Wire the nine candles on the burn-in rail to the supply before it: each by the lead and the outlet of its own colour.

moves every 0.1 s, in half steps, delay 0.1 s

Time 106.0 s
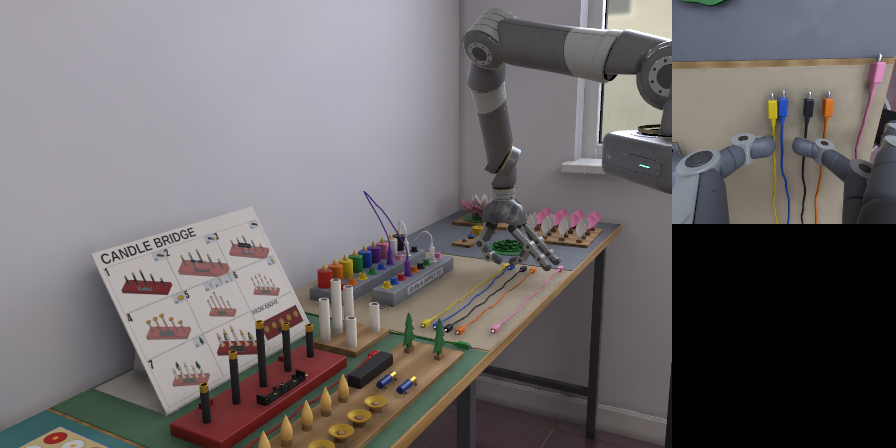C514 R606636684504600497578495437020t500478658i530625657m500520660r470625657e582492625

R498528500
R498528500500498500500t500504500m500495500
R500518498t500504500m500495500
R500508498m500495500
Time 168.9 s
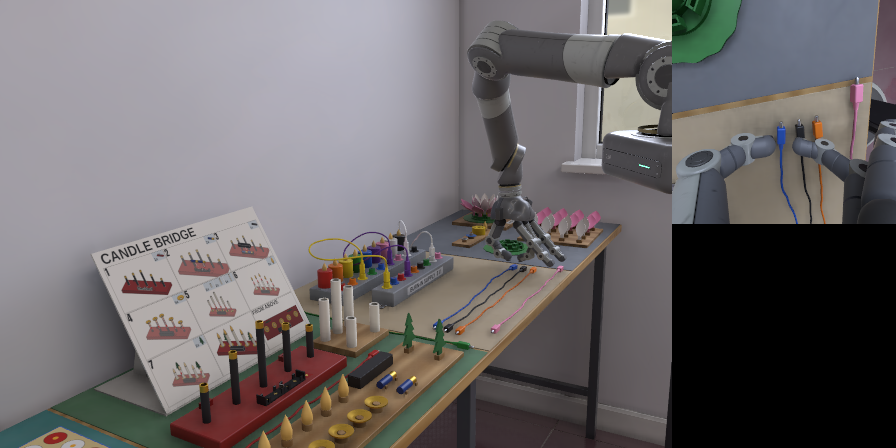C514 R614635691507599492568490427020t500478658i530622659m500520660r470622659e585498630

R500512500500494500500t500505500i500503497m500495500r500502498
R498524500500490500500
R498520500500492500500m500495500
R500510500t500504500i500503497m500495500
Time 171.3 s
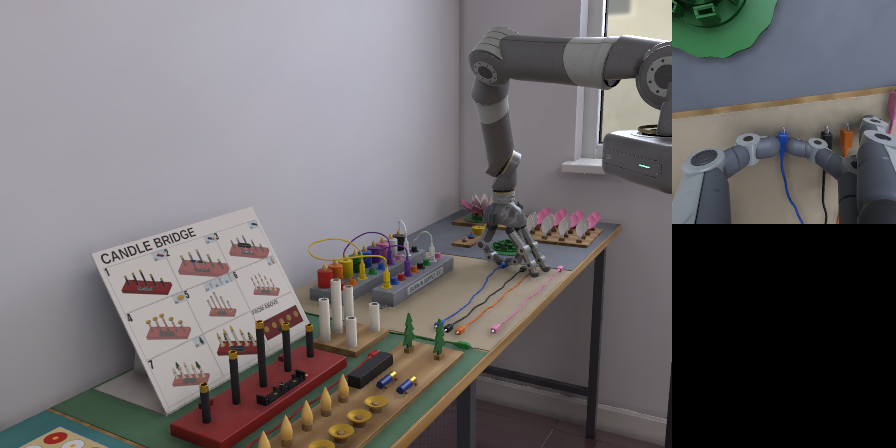C514 R608640697503600498572496431007t500482658i530606672m500513660r470605671e586501631

Rt500497500m500504500
R502504498t500499500m500502500
Rm500501500
Rt500506500i500516488m500496500r500518487
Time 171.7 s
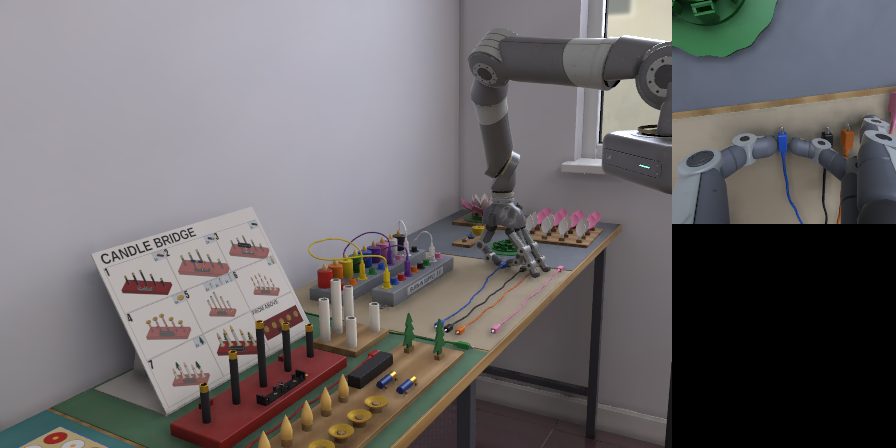C514 R608640697503600497572496431014t500479658i530607671m500517660r470607670e585502631

R499506496i500518486m500495500
R495508491i500516487
R495506493t500500499m500499500
Rt500501499i500502498m500497498r500499500
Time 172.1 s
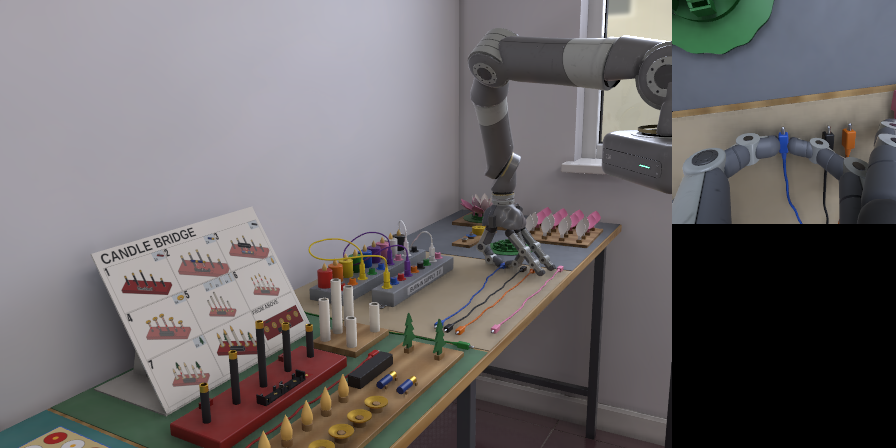C514 R608641696503600498572496431008t500483658i530622660m500514660r470624658e585502631

Rt500503498i500497502m500494496r500495504
Rt500504498i500493505m500492496r500493506
R498496498i500492506r500492506
R498490498i500494504r500492506
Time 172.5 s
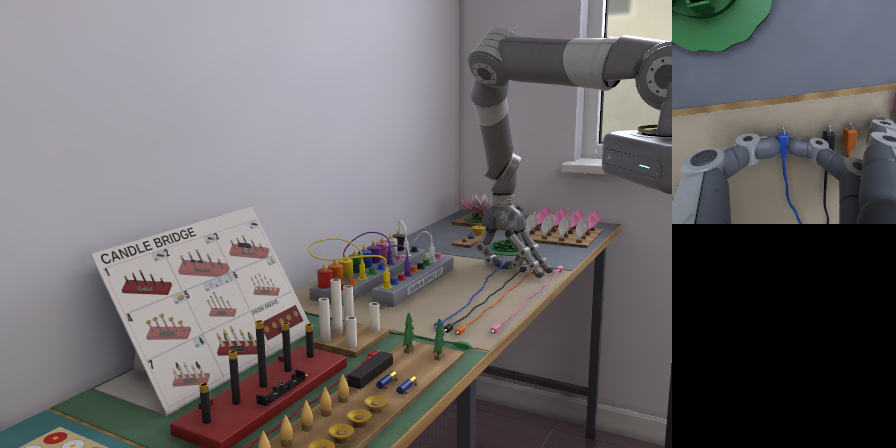C514 R608642695503600498572497431008t500483657i530615665m500514659r470619662e585502631

R498474500500500498500i500496503r500492506
R498456502501502494500i500499501r500492505
R487438504500502490500r500492505
R471434505498502486500i500501499r500492505
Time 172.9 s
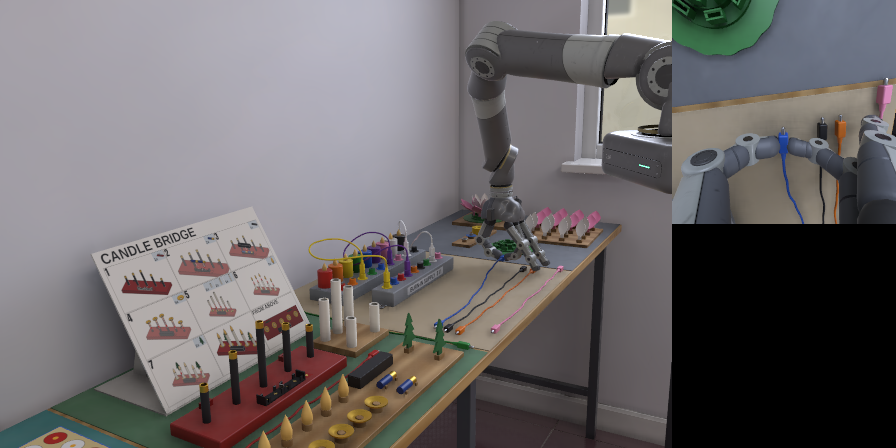C514 R607634695506600498571495430007t500483657i530607671m500514660r470609669e583498629

R439452512499500484500r500492505
R410478519499500482500r500492505
R395494521501500482500i500498501r500494503
R395502521501500484500i500496502r500497501
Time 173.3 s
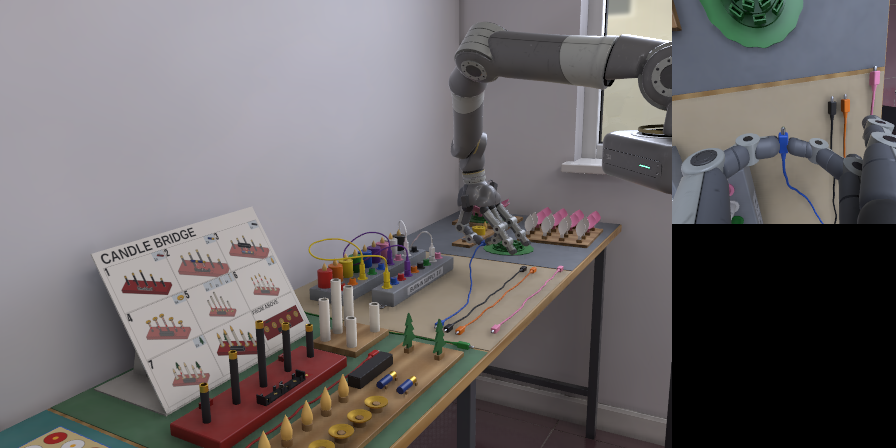C514 R592625699518598497569485430007t500483657i530607670m500514660r470600675e576499621

R412508516500500488500
R433516511499500492500i500496502r500498501
R461522505501500496500i500495502r500497501
R482524501
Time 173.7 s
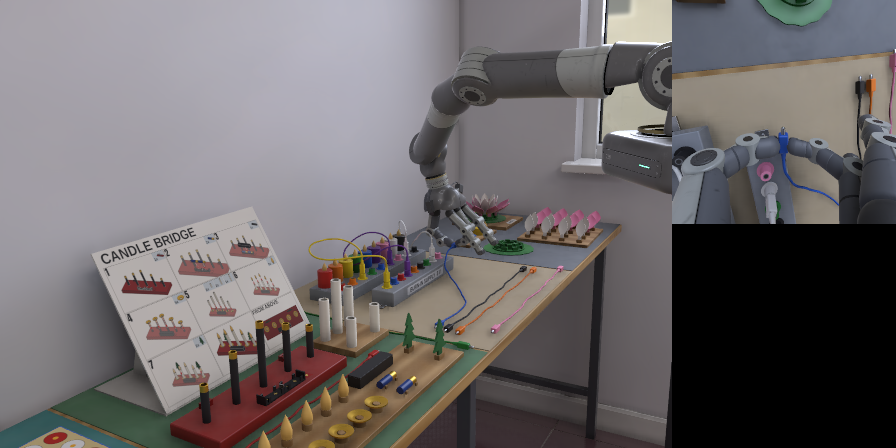C514 R575628702527596497568479430007t500483657i530603673m500514660r470597676e574511619

R494516499i500495502
Ri500495502
hold
hold
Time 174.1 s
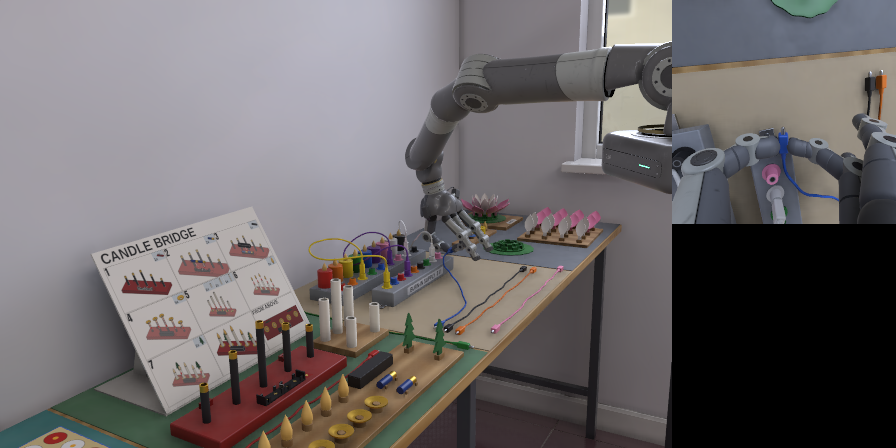C514 R574631702527596497568479429007t500483657i530596675m500514660r470594676e574515620

hold
R500506500503500496500
R500512500507498493500
R500518500512496490500
R500520500513498486500
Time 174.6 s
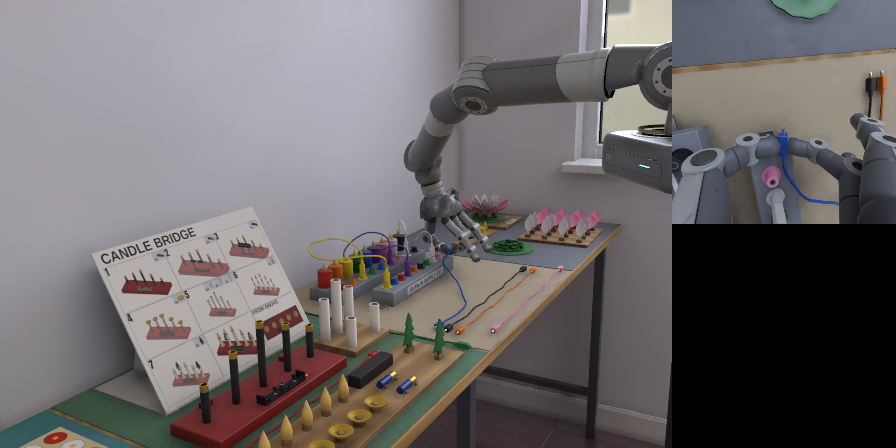C514 R574632702529596500568479430007t500483657i530595676m500514660r470594676e573517618

R500522498513498486500
R500522500512496488500
R500518498510496490500
R500510498507498493500
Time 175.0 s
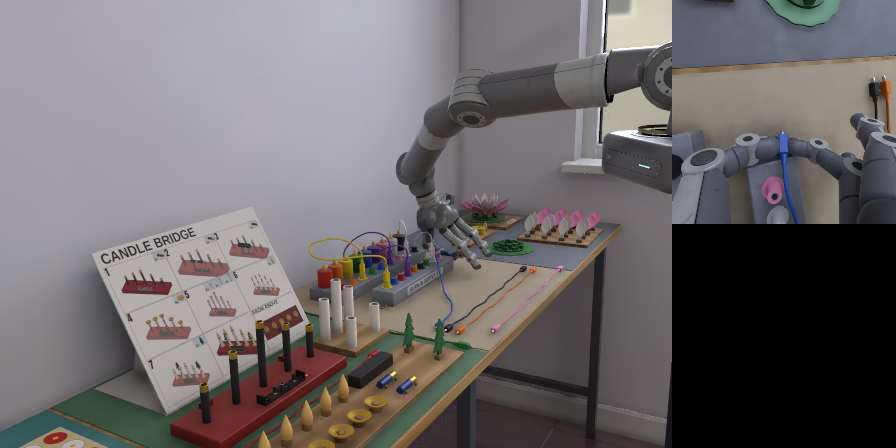C514 R574636702538592509567479429007t500483657i530595676m500513660r470594676e570523613

R498504500505498497500
hold
hold
hold
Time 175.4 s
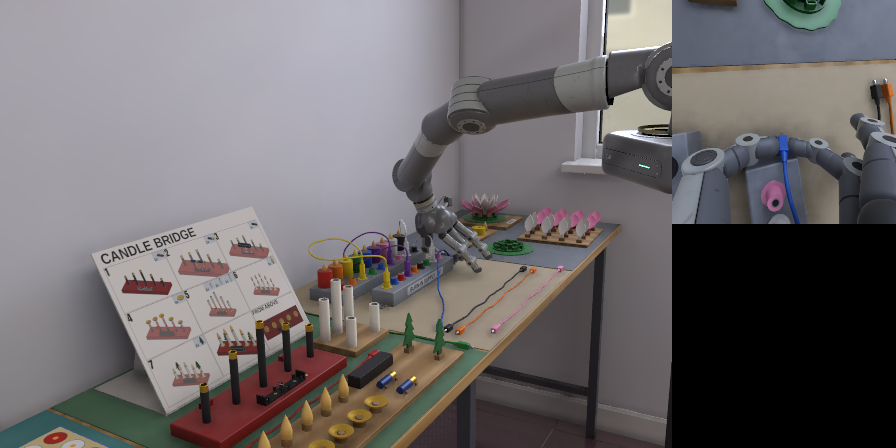C514 R574638702541590513568479429007t500483657i530595676m500513659r470594676e569526611

hold
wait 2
Rt500506498i500502499m500490495r500503499
R502498500500502500500t500512494i500506498m500481488r500506497
R504484501500504500500t500518489i500505498m500472480r500505498
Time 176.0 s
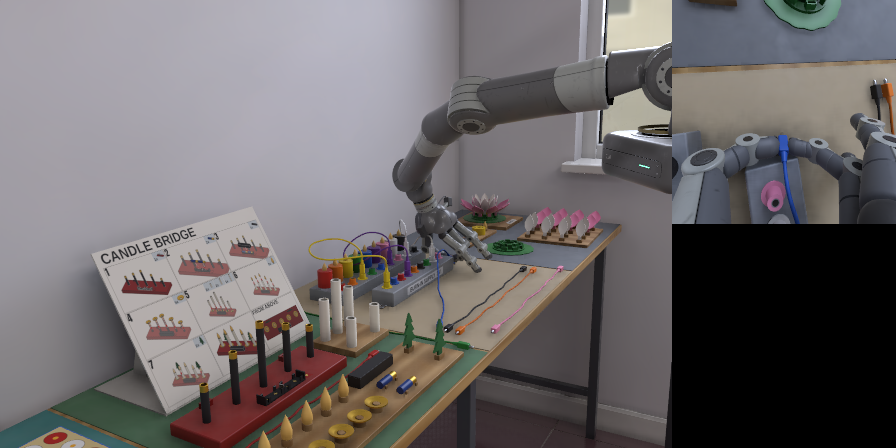C514 R574638702541590513568479429007t500483657i530595676m500513659r470595676e569526611

R505464505500512502500t500519488i500501500m500471479r500501499
R503434505497534508500t500519488i500497501m500470479r500498501
R504410503496558513500r500496502
R502400502495568517500i500497501
